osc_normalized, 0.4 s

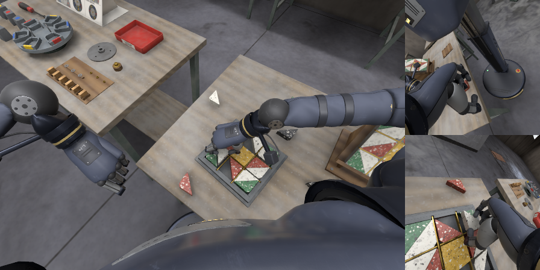R 330 -137 51, 0 0 -100, 22 98 0, 18, tips 17 24 107, 17 68 108, 6 45 64, -10 43 57, -22 42 51. L 284 163 167, 0 0 -100, 79 61 0, 22, tips 16 -21 106, 17 -73 107, 6 -44 74, -10 -40 66, -21 -39 59. Base. Camera 113 -16 612, 47 -12 -88, -24 -97 0

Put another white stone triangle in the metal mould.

[-0.009, -0.004, -0.028, 0.011, 0.041, 0.012, 0.95, 0.000, 0.000, 0.000, 0.000, 0.000, 0.000, 0.000, 0.000, 0.000, 0.000, 0.000, 0.000, 0.000, 0.000, 0.000, 0.000, 0.000, 0.000, 0.000, 0.000, 0.000, 0.54, 0.000, 0.000, 0.000, 0.000, 0.000, 0.000, 0.000, 0.000, 0.000, 0.000, 0.000, 0.000, 0.000, 0.000, 0.000, 0.000, 0.000, 0.000]
